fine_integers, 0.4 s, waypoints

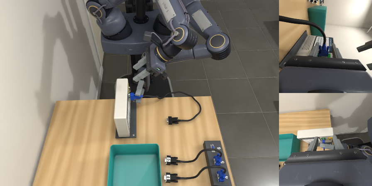R 494 -64 1040, -7 -71 -70, -100 9 1, 50. L 517 -66 915, 94 -34 -2, 2 0 100, 42. Camera 1044 -85 1632, -61 3 -79, 10 99 -4
49355,-6440,104014,16637,-18162,6931,5014,51659,-6605,91485,13662,9668,9410,4182

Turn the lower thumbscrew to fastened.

49376,-6455,104003,16644,-18169,6936,5014,54456,-6806,91571,13505,9607,9500,3988
